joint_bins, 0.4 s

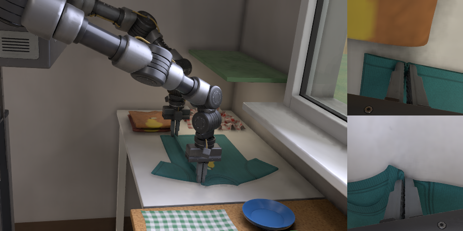R joints 67 -8 -118 25 -59 10 36, 603 -101 754, 1 0 -100, -100 -10 -1, 3. L joints 73 25 -119 63 -50 2 48, 562 298 755, 0 0 -100, 100 9 0, 6. Torso joints 820. Base. Camera 316 -1285 1386, 14 94 -32, 99 -12 8

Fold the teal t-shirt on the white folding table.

144 158 156 199 115 89 151 1 144 141 127 165 123 116 144 2 128 128 128 128
